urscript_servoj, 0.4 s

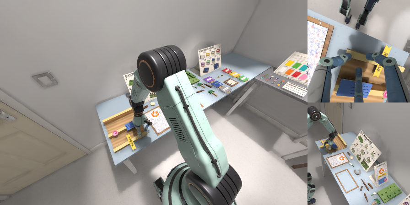R joints -8 34 111 9 43 -84, 373 86 60, -28 9 -96, 9 99 6, 41, tips 0 -29 147, 25 14 147, -25 14 147. Torso joints 289. Base. Camera 40 172 734, 58 -32 -75, -48 -88 0
servoj([-0.1382, 0.5959, 1.9423, 0.1553, 0.7575, -1.4729])
rq_move(181)
set_thumb([0.000, -0.029, 0.147])
set_index([0.025, 0.014, 0.147])
set_middle([-0.025, 0.014, 0.147])
set_torso([0.289])
set_base([0.000, 0.000, 0.0000])

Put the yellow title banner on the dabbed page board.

servoj([-0.3324, 0.6187, 1.9427, 0.1342, 0.7899, -1.7470])
set_index([0.025, 0.015, 0.147])
set_middle([-0.025, 0.015, 0.147])
